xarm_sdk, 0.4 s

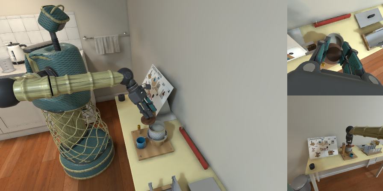R 855 -148 225, 55 5 -83, 9 -100 0, 37. Camera 1162 -769 767, -41 74 -53, 89 45 -4
arm.set_servo_cartesian([854.9, -147.7, 225.3, -179.7, -33.4, 5.1])
arm.set_gripper_position(284)

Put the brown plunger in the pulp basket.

arm.set_servo_cartesian([897.8, -145.0, 212.2, -179.6, -33.2, 4.6])
arm.set_gripper_position(76)
